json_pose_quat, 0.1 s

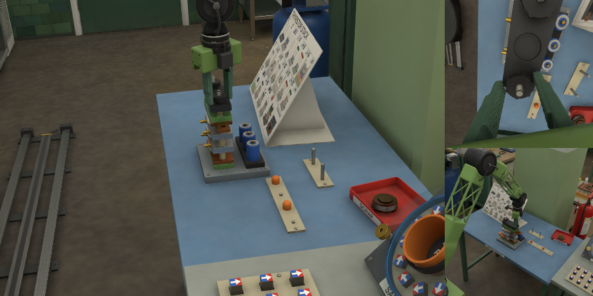R 769 -30 202, 0 0 -100, 90 43 0, 45. Base. Camera 592 -1401 793, 11 88 -46, 99 -16 -5
{"arm": {"position": [0.769, -0.030, 0.202], "rotation": [0.001, -0.532, -0.846, 0.002], "gripper": 0.045}, "base": [0.000, 0.000, 0.000]}

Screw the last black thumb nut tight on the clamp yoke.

{"arm": {"rotation": [0.000, -0.373, -0.928, 0.000]}}
